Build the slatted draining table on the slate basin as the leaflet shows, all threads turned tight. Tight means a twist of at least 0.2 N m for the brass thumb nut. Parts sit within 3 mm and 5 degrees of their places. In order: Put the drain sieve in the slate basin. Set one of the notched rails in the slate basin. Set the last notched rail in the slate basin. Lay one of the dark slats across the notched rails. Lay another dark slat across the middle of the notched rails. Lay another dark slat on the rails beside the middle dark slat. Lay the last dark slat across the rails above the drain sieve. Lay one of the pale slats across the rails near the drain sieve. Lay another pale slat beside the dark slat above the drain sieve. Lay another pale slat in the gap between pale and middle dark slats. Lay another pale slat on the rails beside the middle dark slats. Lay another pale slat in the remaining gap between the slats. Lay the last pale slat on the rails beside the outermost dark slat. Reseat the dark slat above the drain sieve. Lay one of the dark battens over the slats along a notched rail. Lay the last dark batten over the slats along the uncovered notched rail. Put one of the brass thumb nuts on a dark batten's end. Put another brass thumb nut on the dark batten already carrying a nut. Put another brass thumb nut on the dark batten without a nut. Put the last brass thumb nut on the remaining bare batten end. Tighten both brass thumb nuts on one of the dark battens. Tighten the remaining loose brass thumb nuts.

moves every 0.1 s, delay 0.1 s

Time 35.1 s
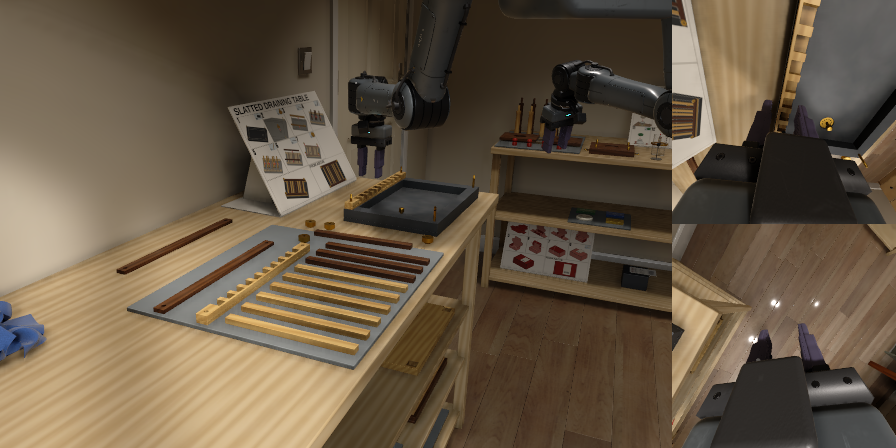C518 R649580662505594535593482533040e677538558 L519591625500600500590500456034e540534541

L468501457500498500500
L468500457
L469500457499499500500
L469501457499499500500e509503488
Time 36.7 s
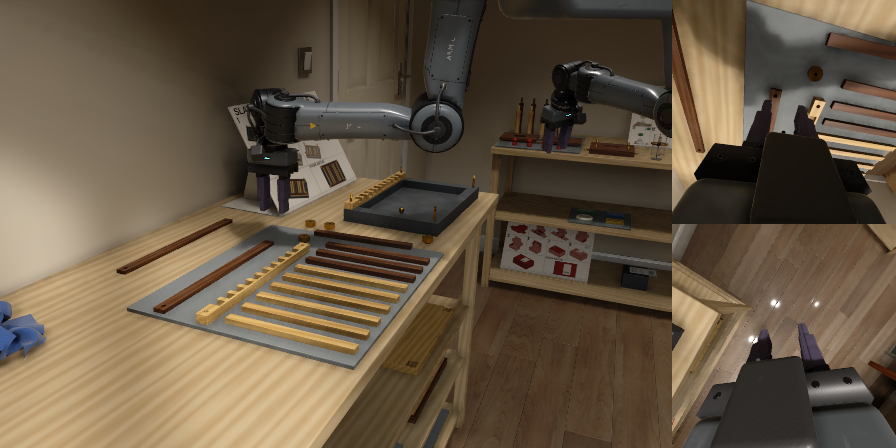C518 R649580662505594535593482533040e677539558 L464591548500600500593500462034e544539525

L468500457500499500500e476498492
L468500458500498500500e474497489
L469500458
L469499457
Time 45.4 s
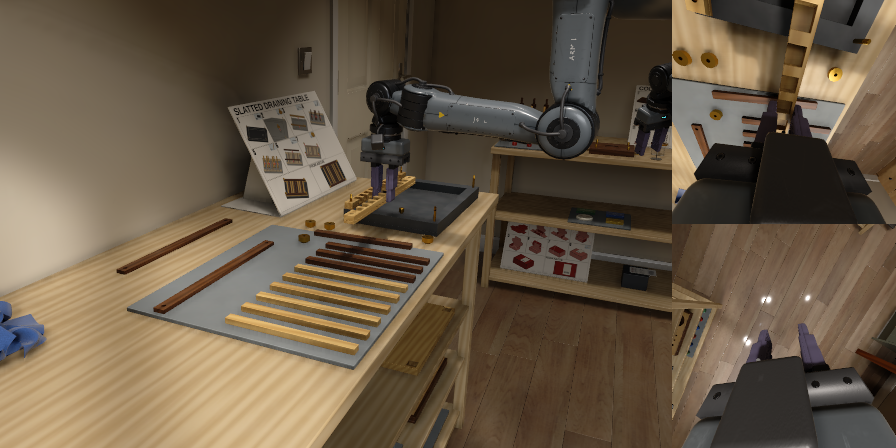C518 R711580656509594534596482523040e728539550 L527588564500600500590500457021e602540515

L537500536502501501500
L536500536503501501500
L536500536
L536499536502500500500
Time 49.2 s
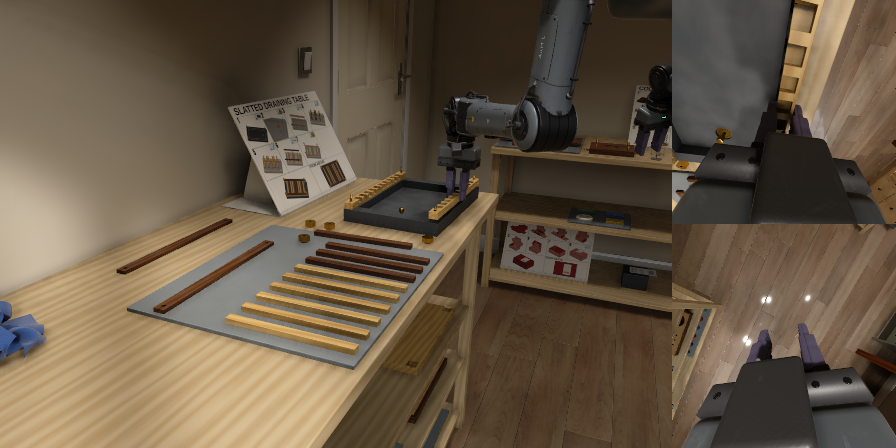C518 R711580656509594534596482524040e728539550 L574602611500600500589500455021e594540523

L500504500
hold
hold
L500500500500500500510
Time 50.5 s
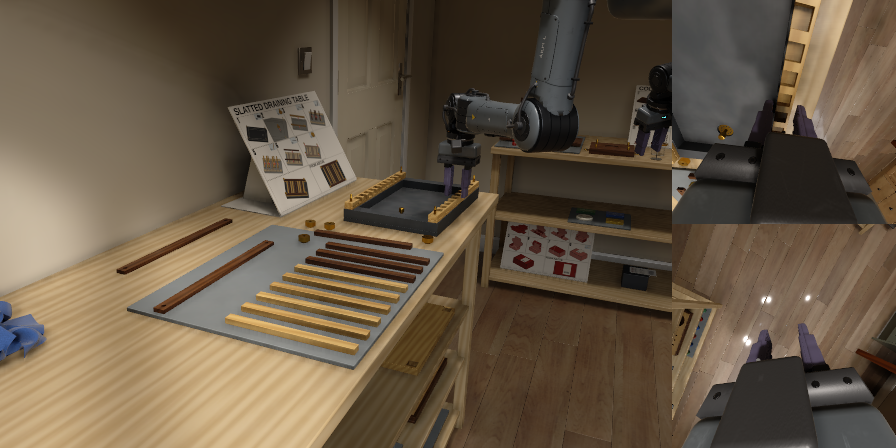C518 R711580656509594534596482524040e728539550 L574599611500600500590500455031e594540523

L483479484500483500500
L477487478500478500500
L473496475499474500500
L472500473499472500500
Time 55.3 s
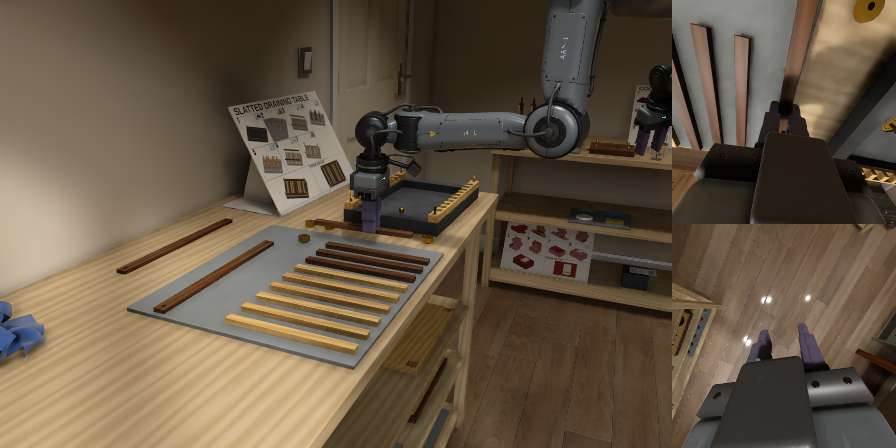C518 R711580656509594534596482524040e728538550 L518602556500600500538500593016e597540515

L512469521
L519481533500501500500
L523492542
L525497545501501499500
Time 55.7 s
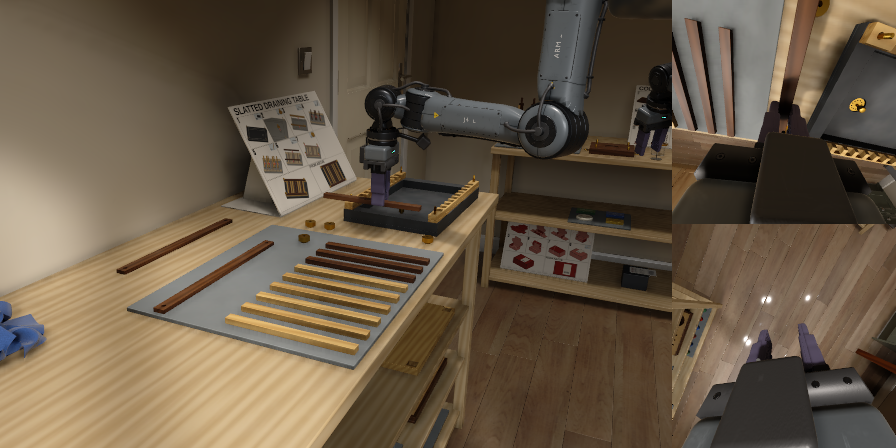C518 R711580656509594534596482523040e728538550 L524591567499600500538500592016e593540510

L527499545501501499500
L527500546500502499500
L526500546
L526499546
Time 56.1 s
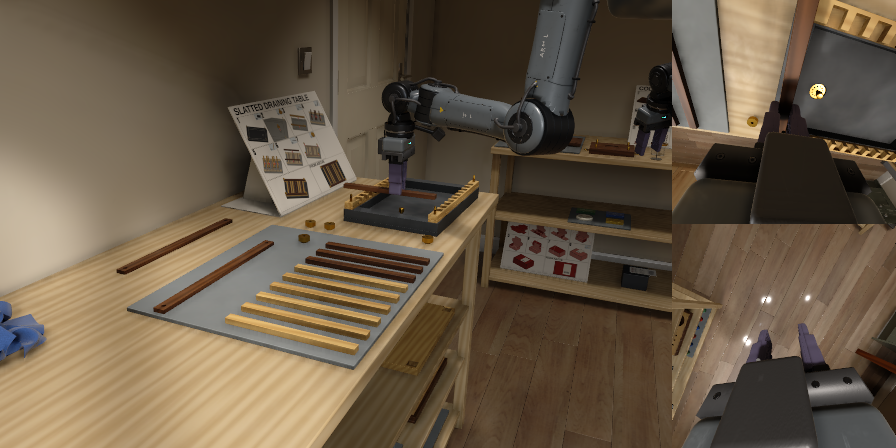C518 R711580656509594534596482523040e728538550 L535591587500600500540500591016e589540515

L527500545500501500500
L526500545500502500500
L525499546
L526499546501501499500
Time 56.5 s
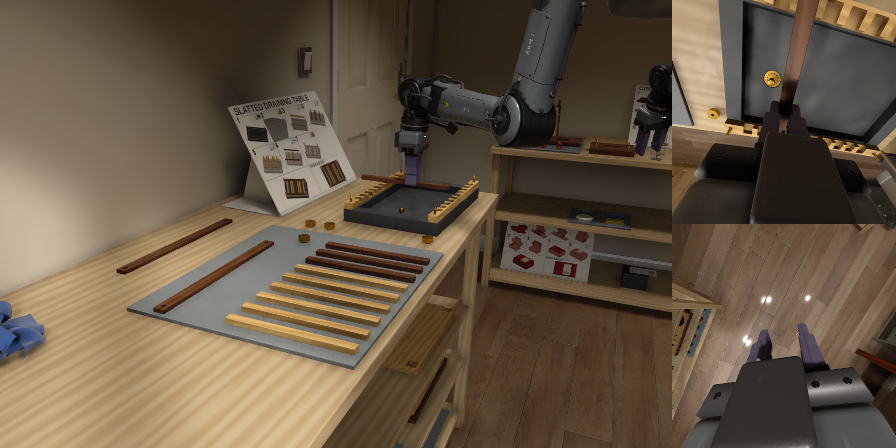C518 R711580656509594534596482523040e728538550 L546591608500600499542501591016e585539526

L527500546
L527500546501502500500
L526499544
L524500543500501500500
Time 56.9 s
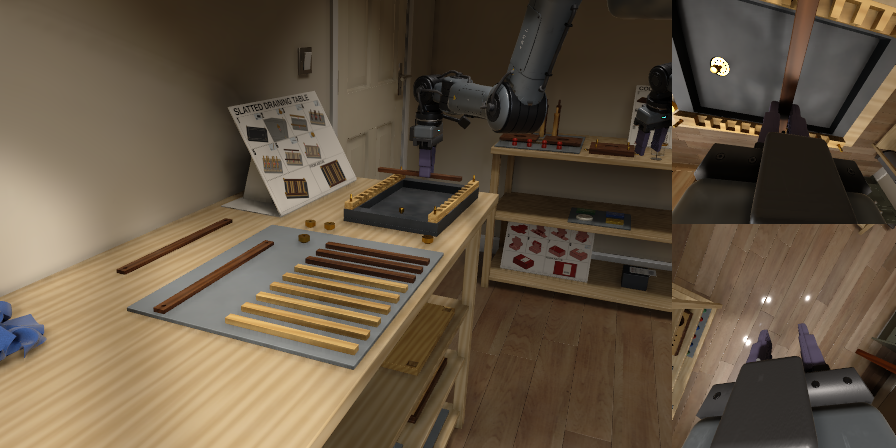C518 R711580656509594534596482523040e728538550 L558591628500600500544500590016e586535542

L521504537500501500500
L515511527
L509516514
L504514505
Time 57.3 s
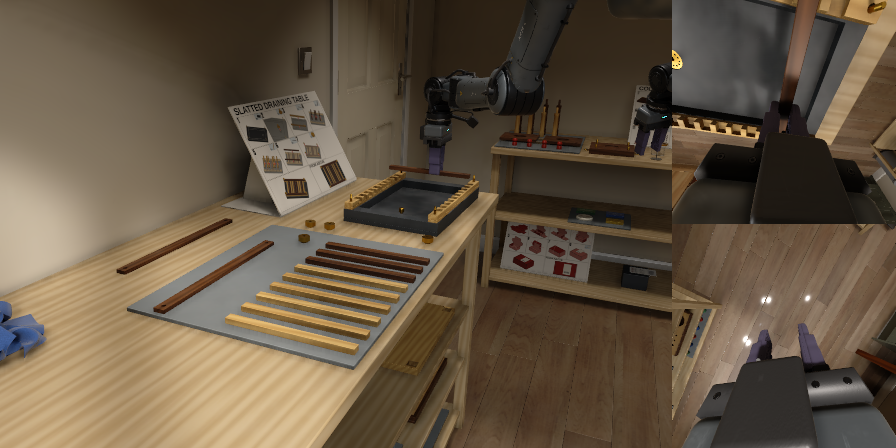C518 R711580656509594534596482523040e728538550 L566594643500600499545500589016e589529557

L501509501
hold
hold
hold
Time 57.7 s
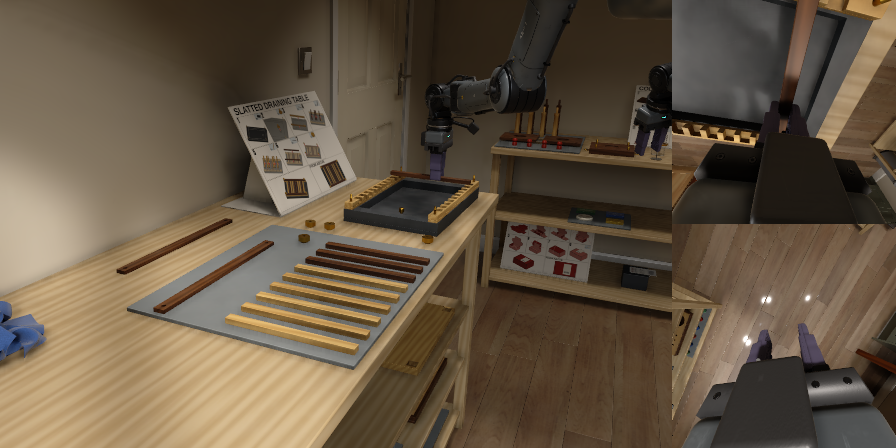C518 R711580656509594534596482523040e728538550 L566597644500600500545500589016e590528559

hold
hold
L498500500
hold
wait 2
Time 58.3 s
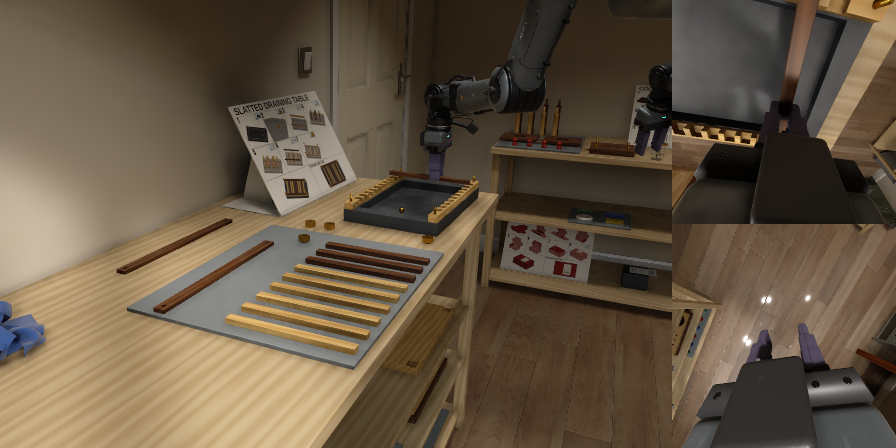C518 R711580656509594534596482523040e728538550 L566597644500600500545500589016e590528559

hold
L500500500500501500500
L500501501
L500503501
L500504500
L500504500
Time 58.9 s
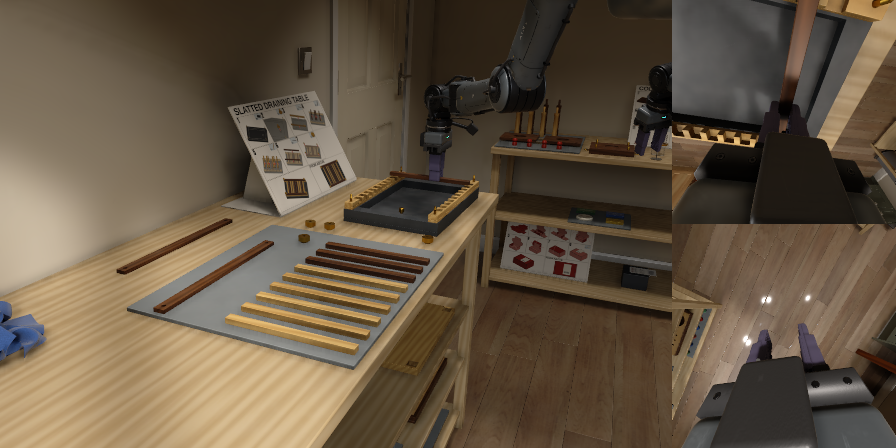C518 R711580656509594534596482523040e728538550 L566598644500600500545500589016e590528560

L500505500
L500505500
L500505500
L500504500
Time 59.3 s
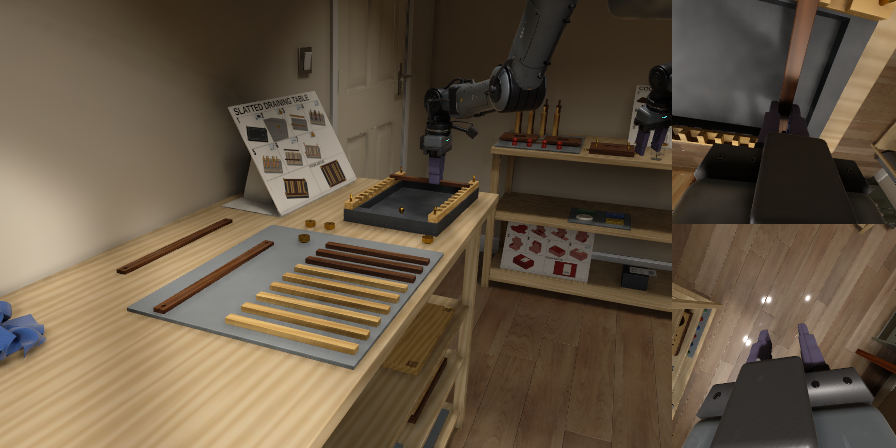C518 R711580656509594534596482523040e728538550 L566600644500600500545500589016e590527560

L500503500
L500502500
L500502500
L500502500
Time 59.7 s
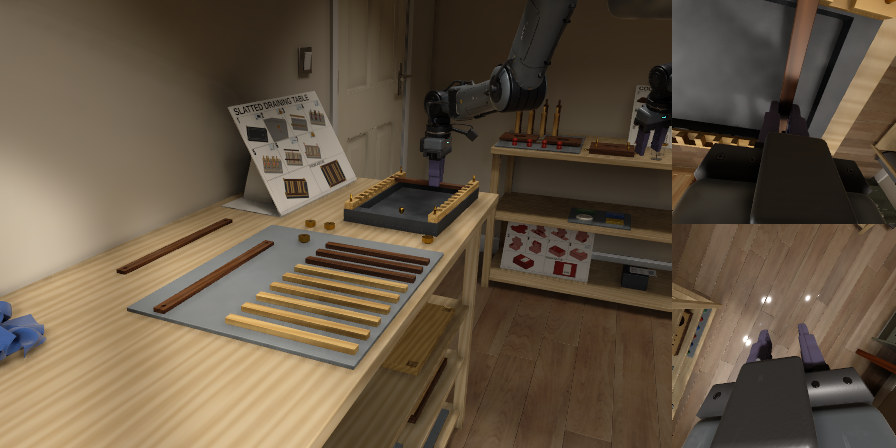C518 R711580656509594534596482524040e728538550 L566602644500600500545500589016e591527560

hold
hold
L500500500500500500515
hold
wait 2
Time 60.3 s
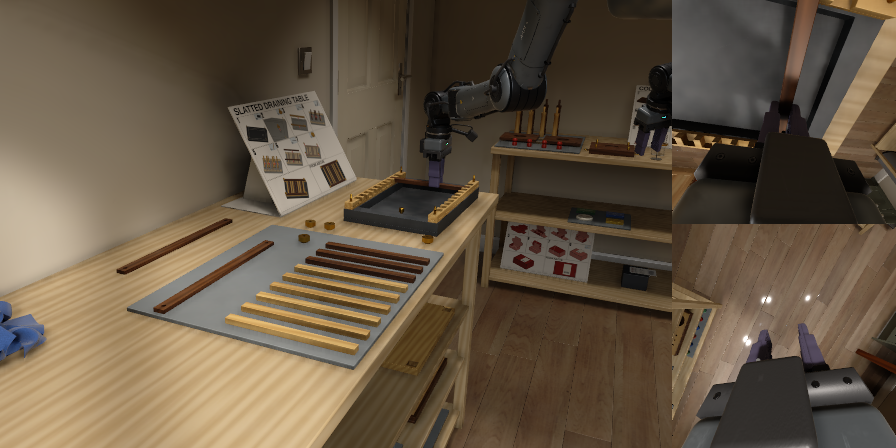C518 R711580656509594534596482524040e728538550 L566602644500600500545500589017e591527561

hold
hold
L500499500
L500495500
L500491500
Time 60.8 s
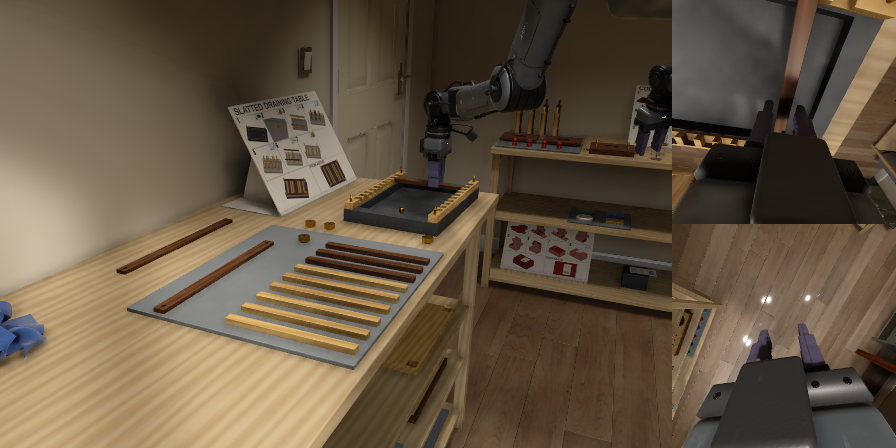C518 R711580656509594534596482523040e728538550 L566602644500600500545500589031e591527560

L498484497
L496478491
L491480477500499500500
L486486465
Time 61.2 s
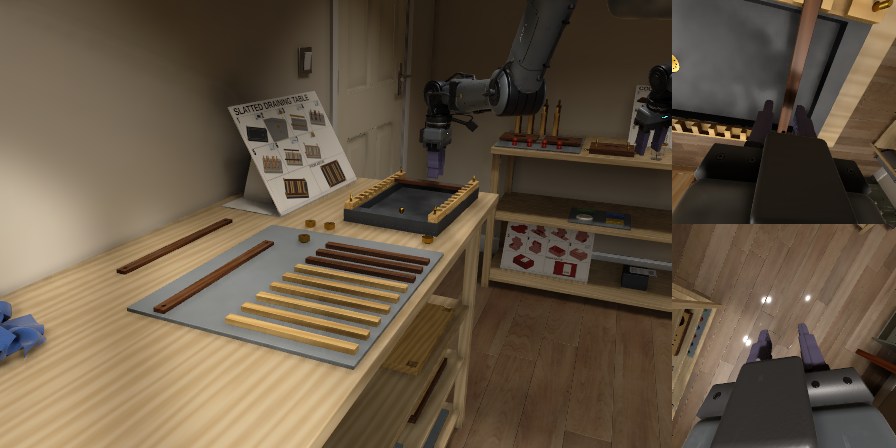C518 R711580656509594534596482524040e728538550 L565594641500600500545500589031e589529557

L482493456
L481498452
L480501451499499500500
L480501451
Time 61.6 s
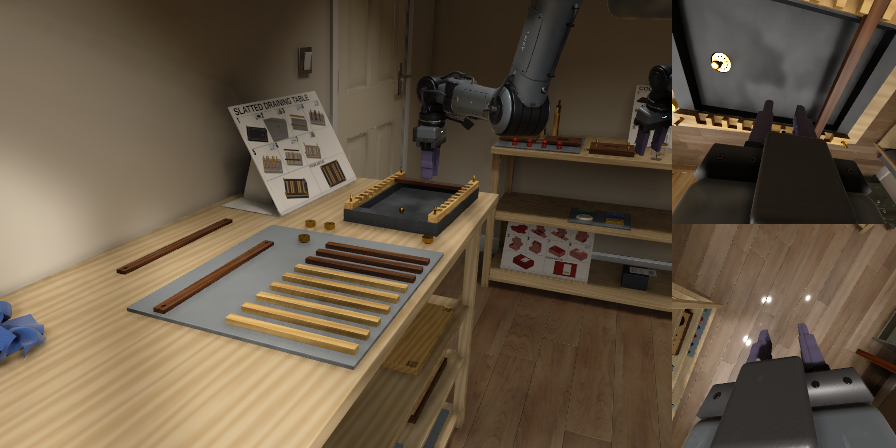C518 R711580656509594534596482524040e728538550 L557591621500600500545500589031e587536540

L480500451
L480501451500499500500
L480501452
L481501452
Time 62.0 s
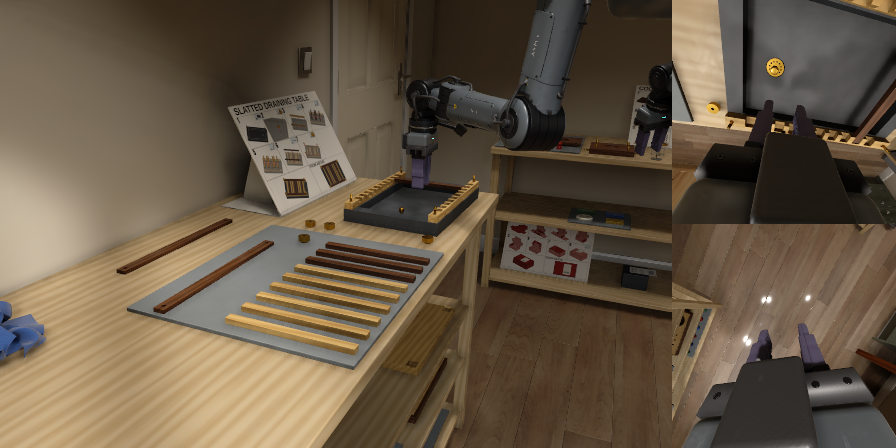C518 R711580656509594534596482524040e728538550 L549591599500600501543499590031e588540522

L481500452
L481500452499499500500
L480500452
L480501452
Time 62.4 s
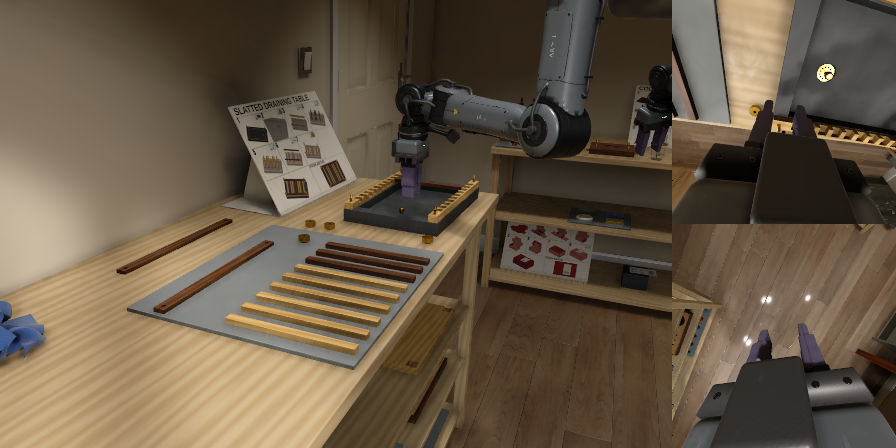C518 R711580656509594534596482524040e728538550 L541591578500600500543500590031e593540508

L480501451
L480500452500499500500
L480500452
L481501452
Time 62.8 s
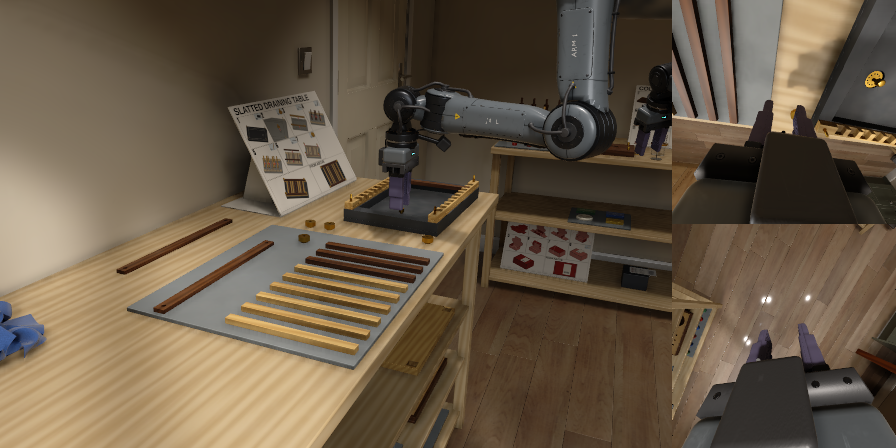C518 R711580656509594534596482524040e728538550 L532591556501600501542499591031e602539503

L482504455
L483508462499499501500
L488516474
L494523485
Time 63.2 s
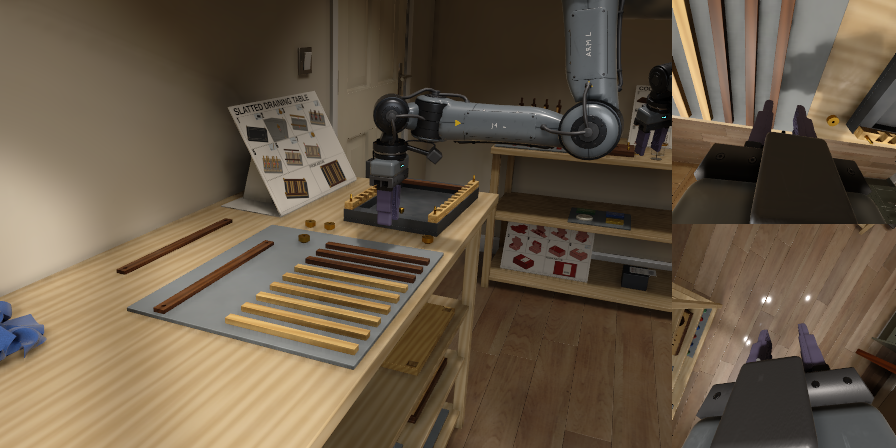C518 R711580656509594534596482524040e728538550 L525594537500600500541500591031e608539505

L498521494
L500514499
hold
L500501500500500500500
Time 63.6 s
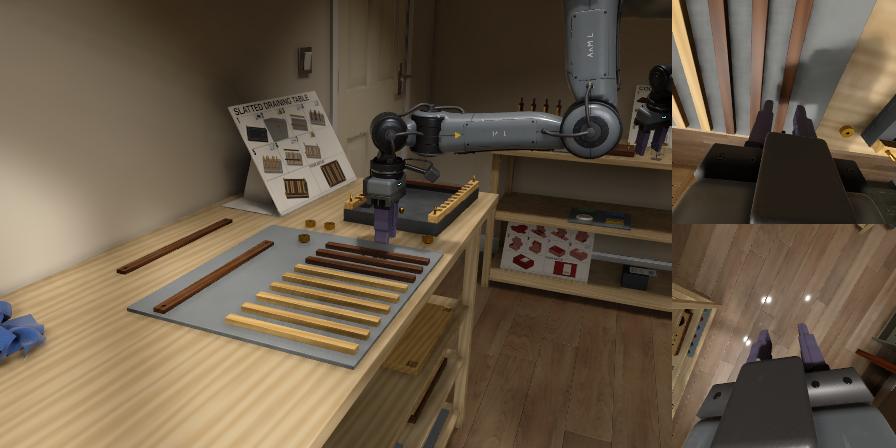C518 R711580656509594534596482523040e728538550 L524602535500600500541500591031e610539509

hold
hold
L500505501
L500510500
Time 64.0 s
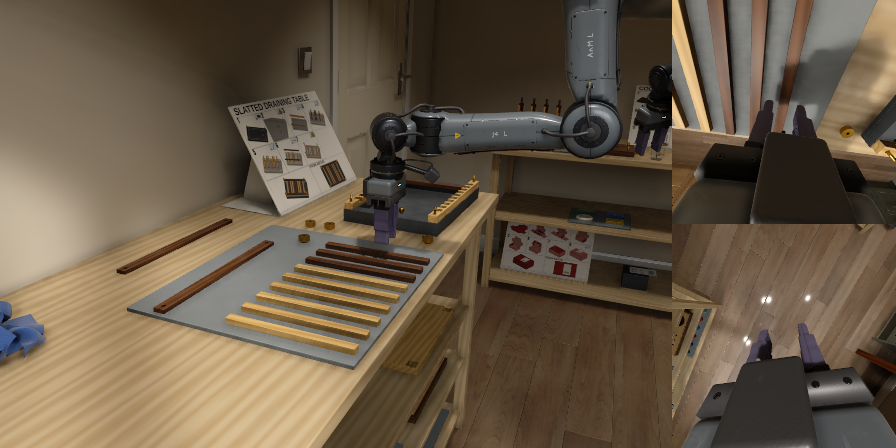C518 R711580656509594534596482524040e728538550 L524602535500600500541500591031e610539510

L500515500
L500517501
L500514501
L501509500
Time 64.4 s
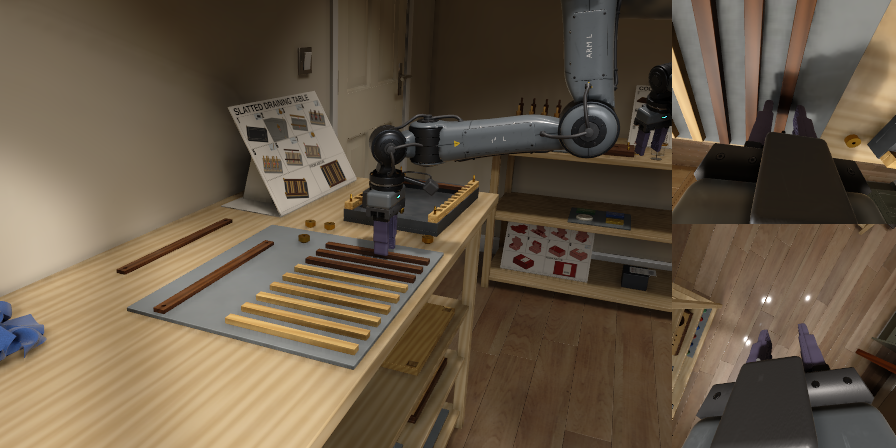C518 R711580656509594534596482523040e728538550 L524608535500600500541500591031e610539513

L501505500
hold
hold
hold
L500500500500500500481
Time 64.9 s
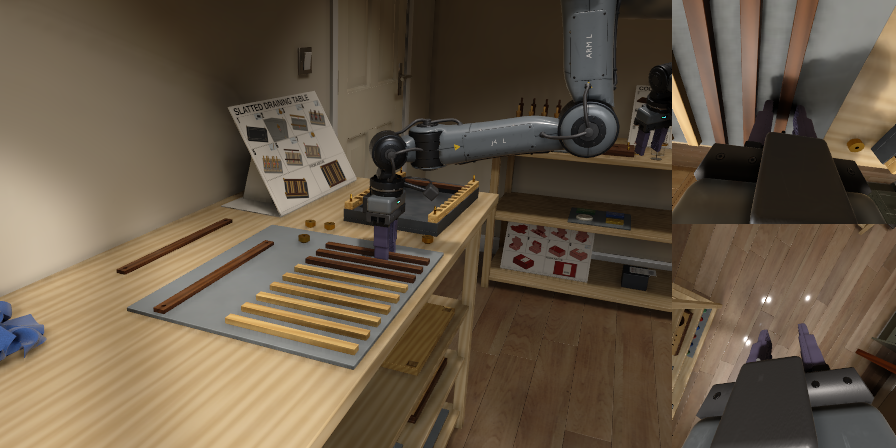C518 R711580656509594534596482524040e728538550 L524610535500600500541500591031e610539514

hold
hold
hold
hold
hold
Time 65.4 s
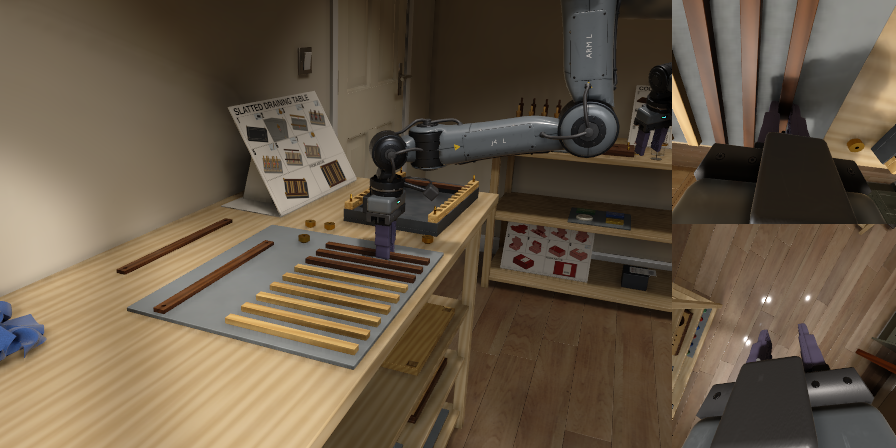C518 R711580656509594534596482524040e728538550 L524610535500600500541500591016e610539514

L500497500
L500493500500500500495
L499486500
L500478500
L501471503
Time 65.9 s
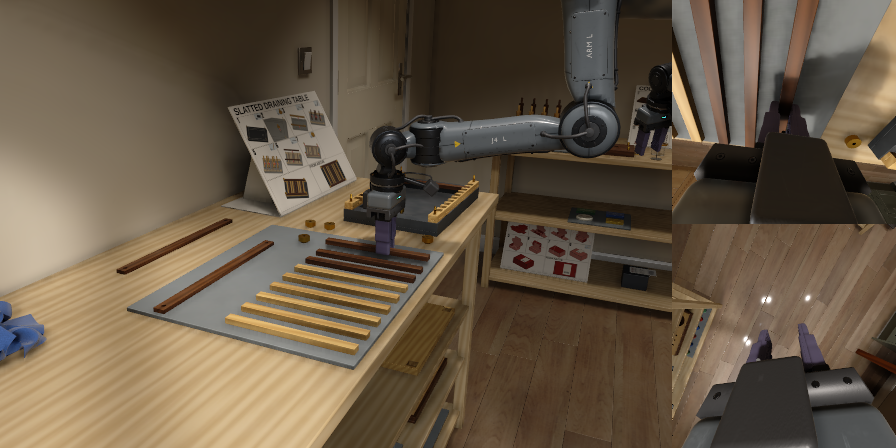C518 R711580656509594534596482524040e728538550 L524607535500600500541500591016e610539512

L503465509
L507469519e489500480
L512480532
L516491542500501500500
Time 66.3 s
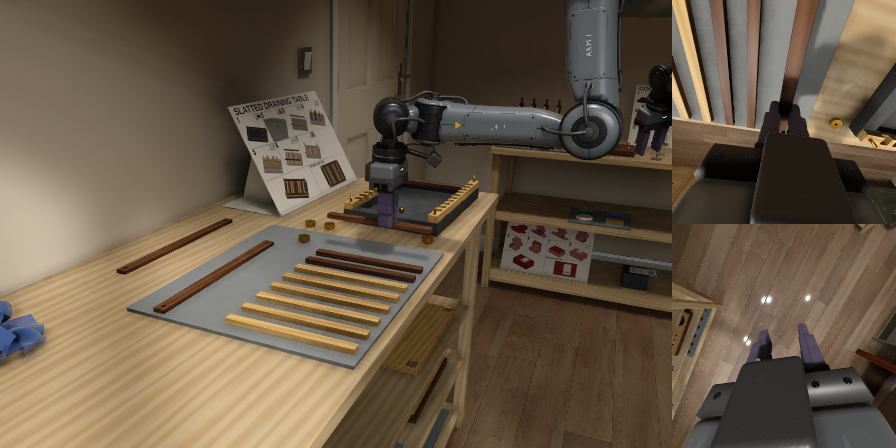C518 R711580656509594534596482524040e728539550 L526593539500600500541500591016e608539504

L517497546
L517499547
L517500548501501499500
L518500548
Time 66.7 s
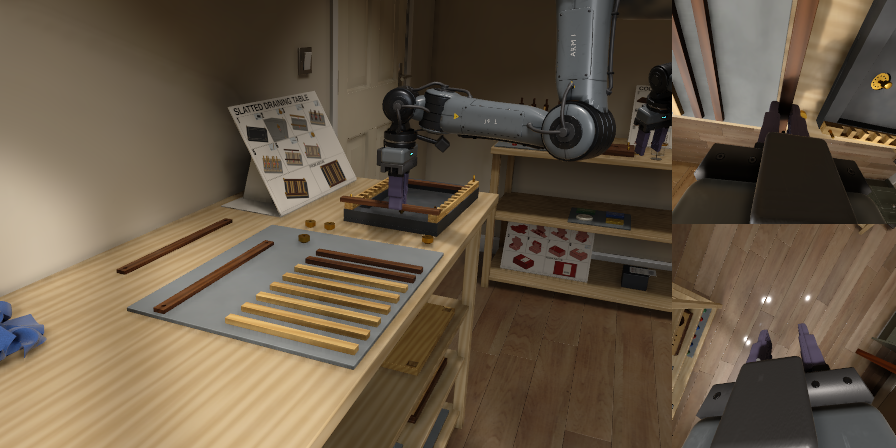C518 R711580656509594534596482523040e728539550 L533591559500600499542501591016e600539501

L518500547
L518500547501501500500
L518499547
L517499548500501500500
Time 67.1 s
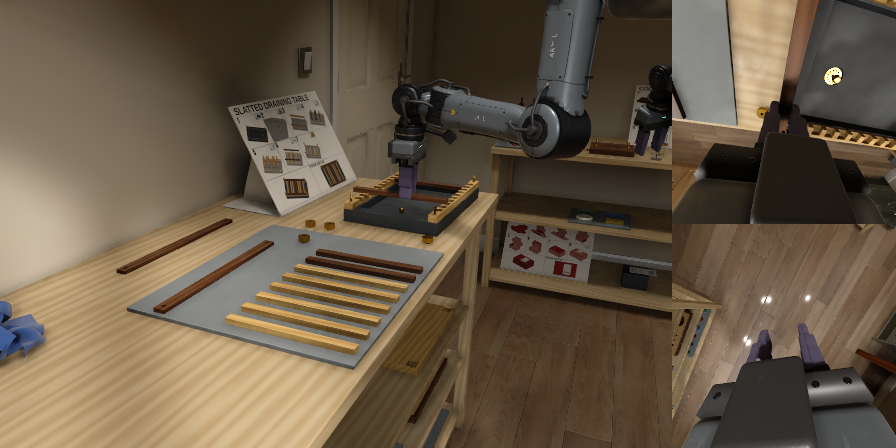C518 R711580656509594534596482523040e728539550 L540591580500600500543500590016e592540509

L517500548500501500500
L518500547
L518499547501501500500
L517499546
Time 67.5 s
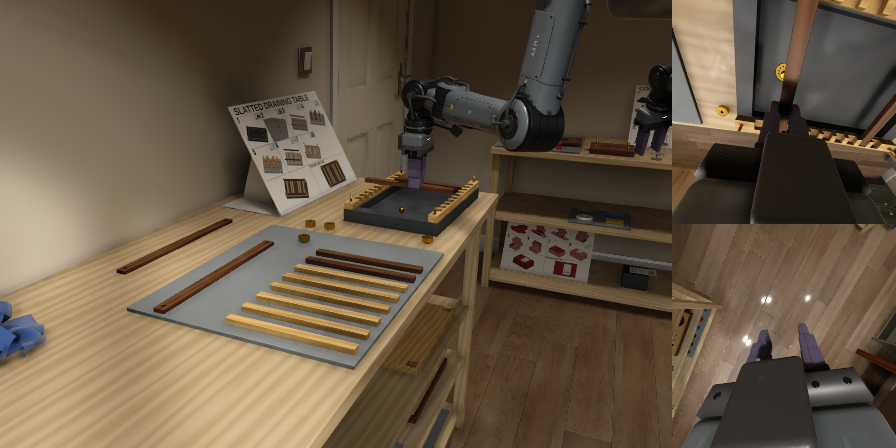C518 R711580656509594534596482523040e728539550 L548591601500600499544501590016e586540522

L516500544
L514505536500501500500
L510512526
L506515514
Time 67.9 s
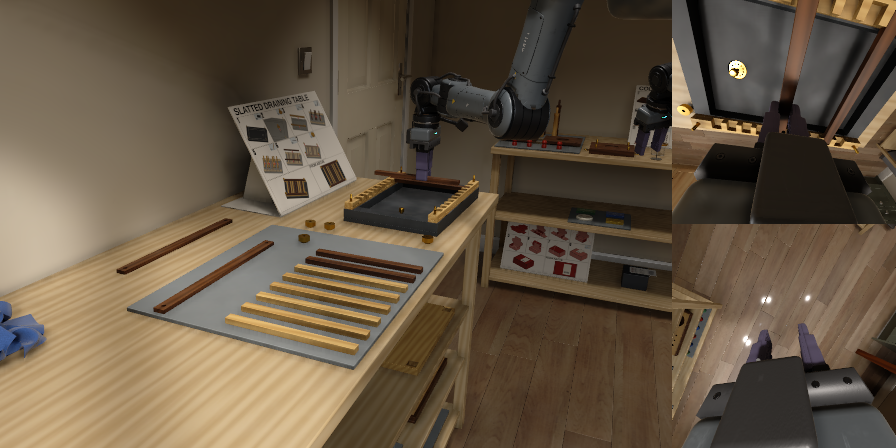C518 R711580656509594534596482523040e728539550 L554592620500600499545501589016e585537538

L503513505
L501509501
hold
hold
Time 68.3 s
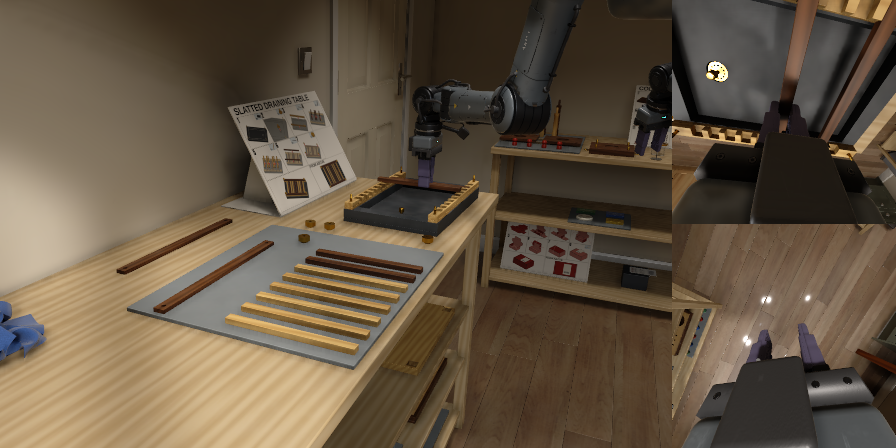C518 R711580656509594534596482524040e728539550 L556597624500600500546500589016e588536542

L499500499
hold
hold
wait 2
L500501500500499500500
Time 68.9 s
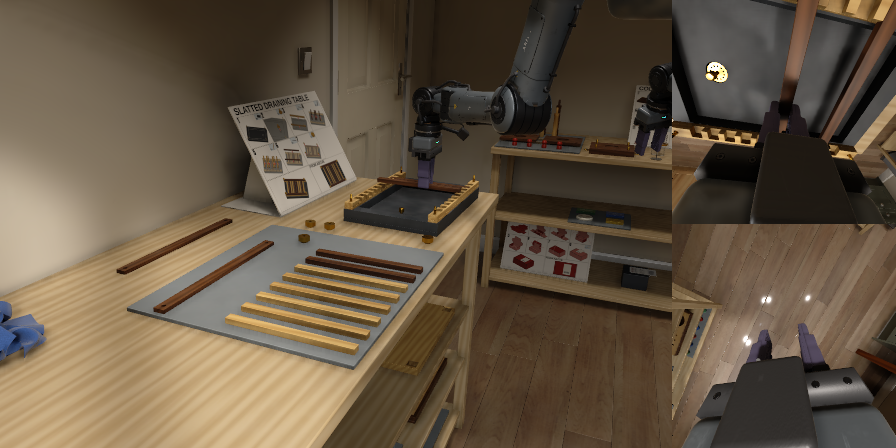C518 R711580656509594534596482523040e728539550 L556598624500600500546500589016e588536542

L500503501
L500504501
L500504500500501500500
L500504500
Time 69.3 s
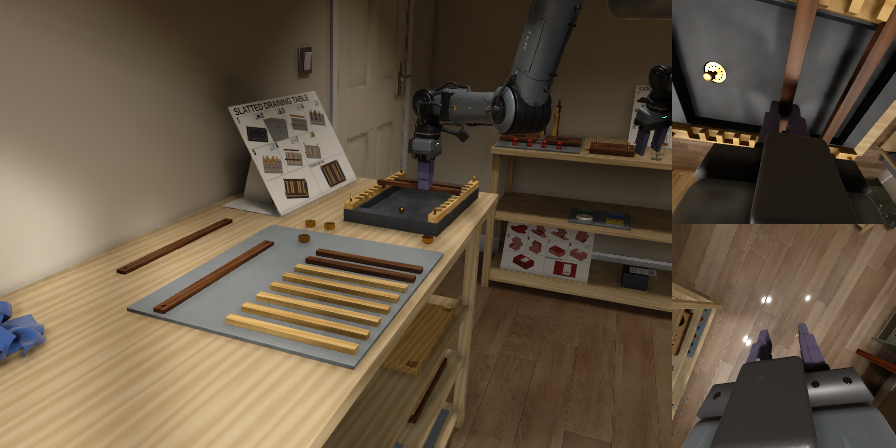C518 R711580656509594534596482523040e728539550 L556599624500600500545500589016e588536542

L500505500
L500505500
L500505500
L500503500
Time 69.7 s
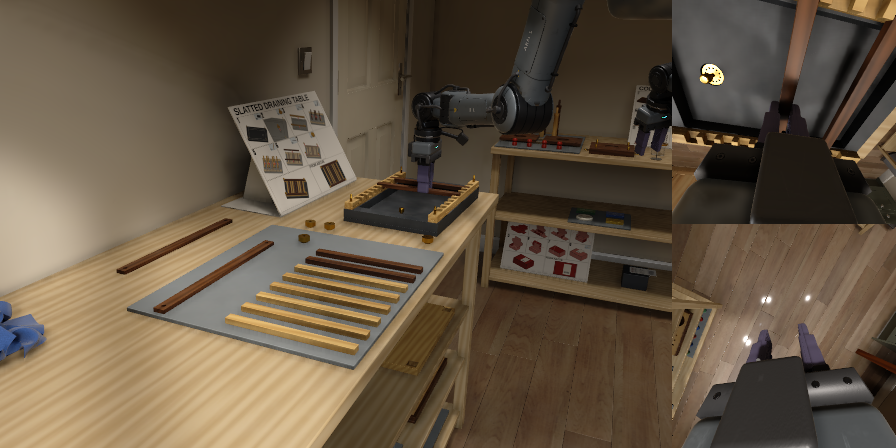C518 R711580656509594534596482523040e728539550 L556601624500600500545500589016e589536543

L500503500
L500503500
hold
hold
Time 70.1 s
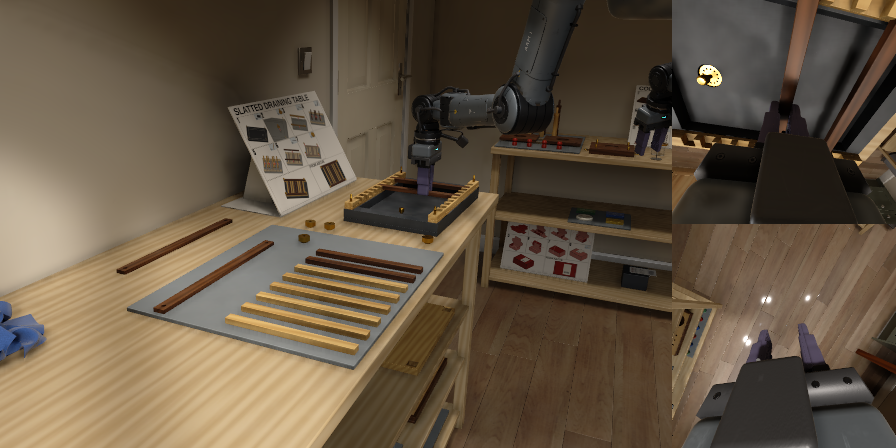C518 R711580656509594534596482524040e728539550 L556602624500600500546500589016e589536543

L500501500500500500515
hold
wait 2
L500499500
L500495500
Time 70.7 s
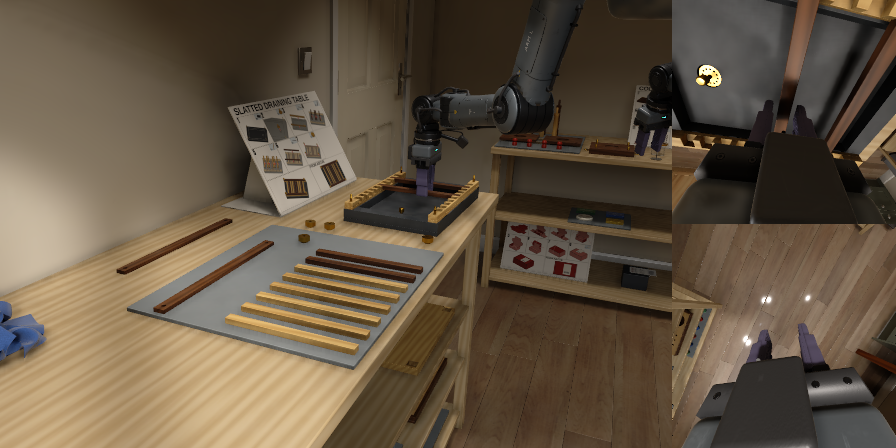C518 R711580656509594534596482524040e728539550 L556603624500600500546500589031e589536543

L500490499
L498482496
L496477490
L490480477
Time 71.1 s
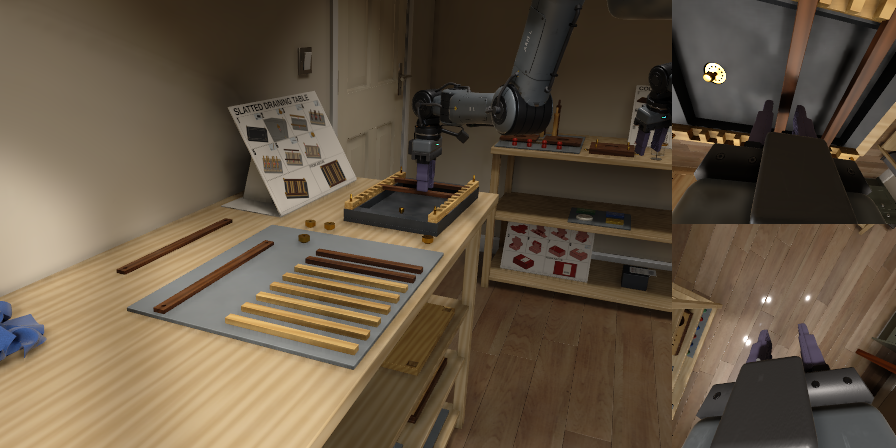C518 R711580656509594534596482523040e728539550 L556598624500600500546500589031e588536541

L486486464500499500500
L483493455
L482499451
L481501450
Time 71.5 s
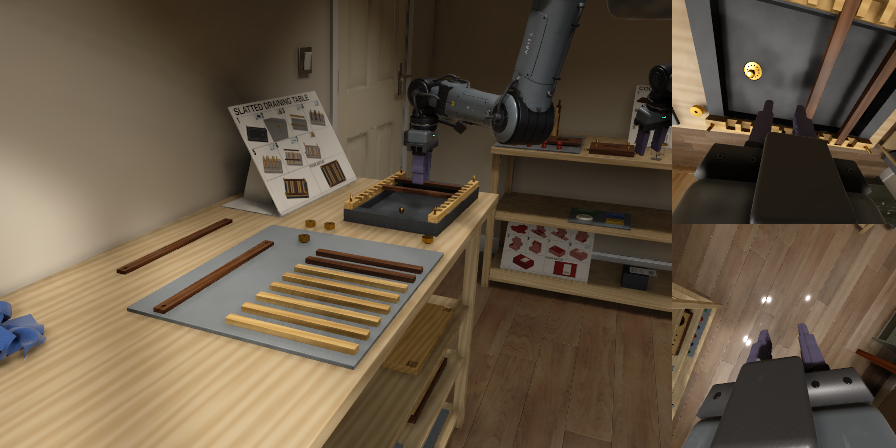C518 R711580656509594534596482524040e728539550 L550591609500600500545500589031e586539528

L481501451500499499500
L481500451
L481500451499499500500
L481501451
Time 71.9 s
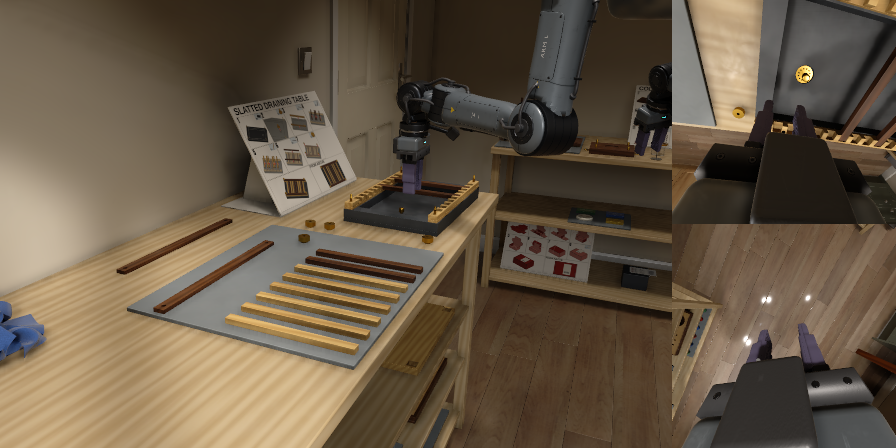C518 R711580656509594534596482524040e728539550 L542591587501600501544499590031e591540513

L481501452
L481500451500499500500
L481500451
L481501451
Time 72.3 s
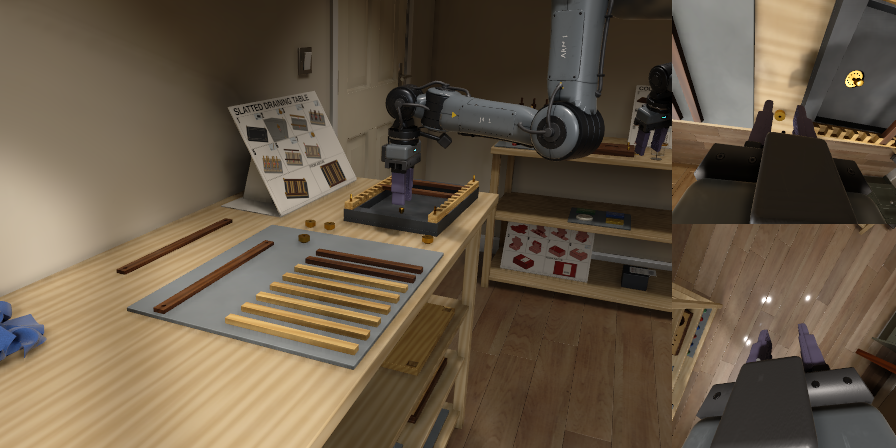C518 R711580656509594534596482524040e728539550 L534591565501600501543499590031e599540505

L481500452499499501500
L481500451
L481501451
L482503455500499500500
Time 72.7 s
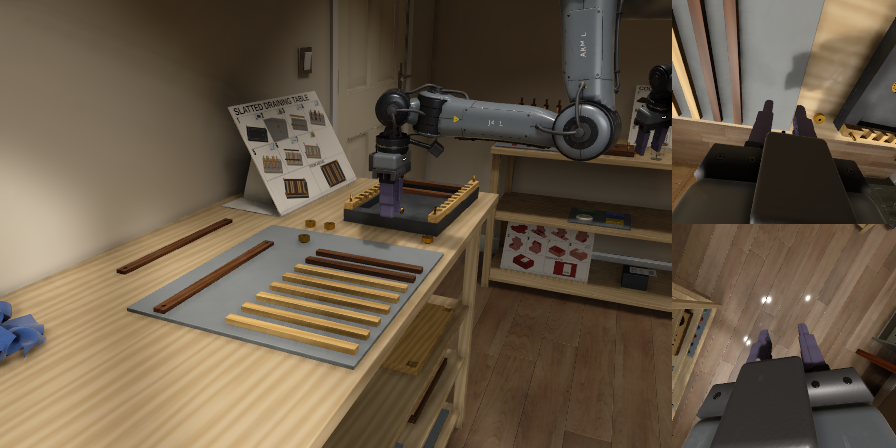C518 R711580656509594534596482524040e728539550 L526591543500600500542500591031e606539504

L484507461
L489516473
L494524485
L498521494
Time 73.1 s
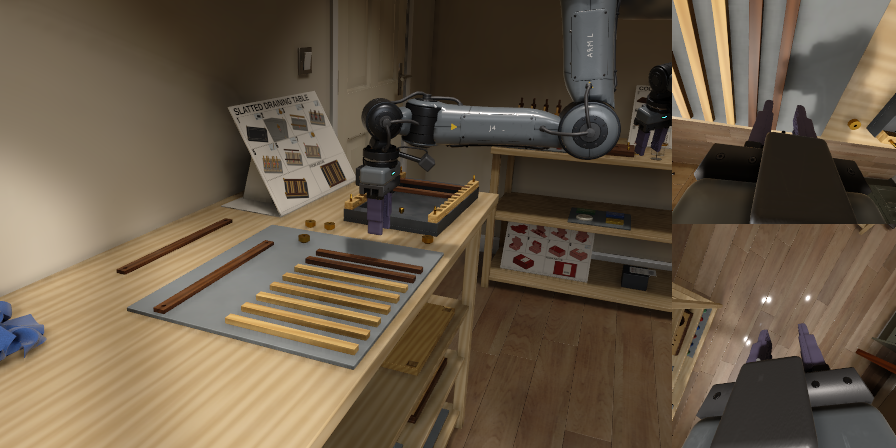C518 R711580656509594534596482524040e728539550 L520595526500600501541499591031e608540510

L499514499
L499506500
hold
L500500500
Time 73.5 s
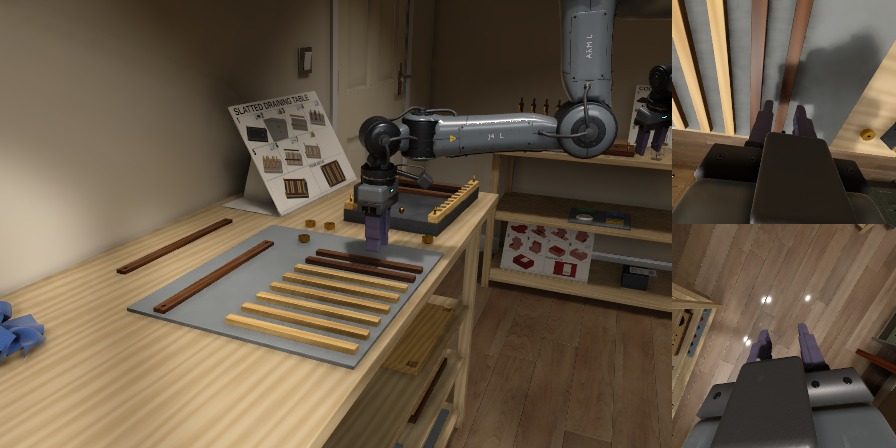C518 R711580656509594534596482524040e728539550 L519602524500600500541500591031e608540513

hold
L500501500
L500504501
L500509501
L500514500
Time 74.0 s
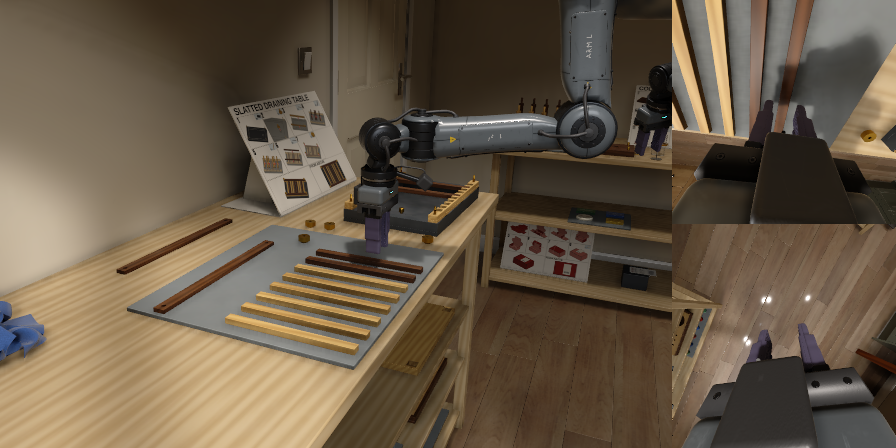C518 R711580656509594534596482524040e728539550 L519603524500600500541500591031e608540513

L501517500
L501515500
L500509501
L500504500
